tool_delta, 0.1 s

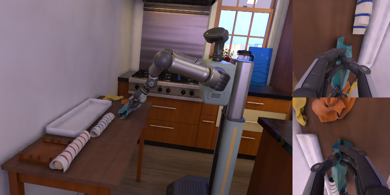R -50 477 1576, -54 84 8, 83 55 -11, 1, tips 0 -11 145, 23 1 146, 0 8 148, -23 1 146. L -71 467 1399, -56 82 8, -82 -57 12, 0, tips 0 7 144, 23 2 144, 0 -9 147, -23 4 144. Base. Camera 545, 2 27 96, 100 -8 0

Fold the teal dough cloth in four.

R501510499500500500499t500514493i500495498m500489496r500494497 L501488499500500500500t500490495i500500500m500510496r500502499 B500500500
